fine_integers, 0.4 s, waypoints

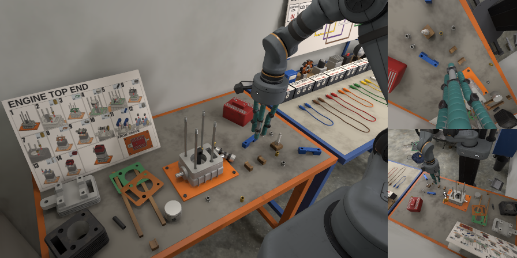R 475 -137 135, 0 1 -100, -100 -8 0, 25. Base. Camera 35 383 684, 65 -39 -65, -50 -86 2
47516,-13738,13527,-23077,21290,121,2526,0,0,0

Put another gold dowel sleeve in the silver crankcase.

44060,-22944,4340,-23067,21279,-28,2524,-2,-7,-3
